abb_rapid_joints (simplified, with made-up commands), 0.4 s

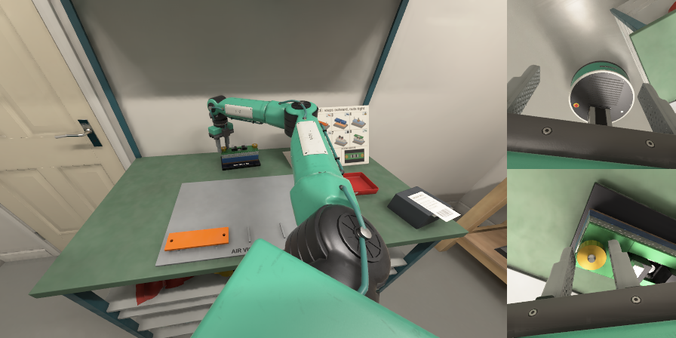R joints 111 64 -116 66 -79 88 -168, 623 -630 97, -1 0 -100, -22 -98 0, 37. L joints 127 27 -113 69 122 -98 37, 670 208 326, 0 0 -100, 0 -100 0, 110. Torso joints 562. Base. Head -58 36. Camera 102 -76 509, 43 -69 -59, -85 -53 0
T_ROB_R: MoveAbsJ [110.8,64.4,-115.7,65.8,-79.3,87.6,-168.0], v10, fine, tool0;
T_ROB_R: g_MoveTo 37.3;
T_ROB_L: MoveAbsJ [127.3,27.3,-113.3,69.1,121.9,-97.7,37.3], v10, fine, tool0;
T_ROB_L: g_MoveTo 110.0;
Set_torso [561.8];
Set_base [0.0,0.0,0.0];
Set_head [-58.0,35.7];

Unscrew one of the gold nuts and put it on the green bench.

T_ROB_R: MoveAbsJ [111.7,64.2,-117.2,66.0,-78.8,87.0,-122.1], v20, fine, tool0;
T_ROB_L: MoveAbsJ [127.2,27.4,-113.3,69.3,121.9,-97.6,37.3], v10, fine, tool0;
Set_torso [563.1];
